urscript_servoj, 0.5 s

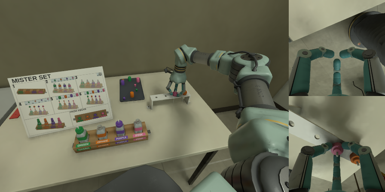R joints 100 62 -110 70 -111 97 -93, 517 -519 96, 0 1 -100, -32 -95 -1, 29, tips 0 -22 147, 20 11 147, -20 11 147. L joints 94 59 -76 122 -126 130 -84, 398 287 206, 0 0 -100, -19 -98 0, 15, tips 0 16 132, 14 -8 132, -14 -8 132. Torso joints 287. Base. Camera 98 -45 573, 66 -40 -64, -52 -86 0
servoj([1.7426, 1.0778, -1.9236, 1.2304, -1.9322, 1.6856, -1.6308]) # right
rq_move(204) # right
set_thumb([0.000, -0.022, 0.147]) # right
set_index([0.020, 0.011, 0.147]) # right
set_middle([-0.020, 0.011, 0.147]) # right
servoj([1.6428, 1.0369, -1.3319, 2.1330, -2.2029, 2.2717, -1.4588]) # left
rq_move(228) # left
set_thumb([0.000, 0.016, 0.132]) # left
set_index([0.014, -0.008, 0.132]) # left
set_middle([-0.014, -0.008, 0.132]) # left
set_torso([0.287])
set_base([0.000, 0.000, 0.0000])

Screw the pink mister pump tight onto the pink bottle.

servoj([1.7856, 1.0792, -1.9348, 1.2361, -1.9423, 1.7285, -1.6824]) # right
rq_move(236) # right
set_thumb([0.000, -0.014, 0.143]) # right
set_index([0.006, 0.003, 0.140]) # right
set_middle([-0.006, 0.004, 0.140]) # right
rq_move(227) # left
set_thumb([0.000, 0.015, 0.132]) # left
set_index([0.014, -0.007, 0.133]) # left
set_middle([-0.014, -0.008, 0.133]) # left
set_base([0.000, 0.000, 0.0001])
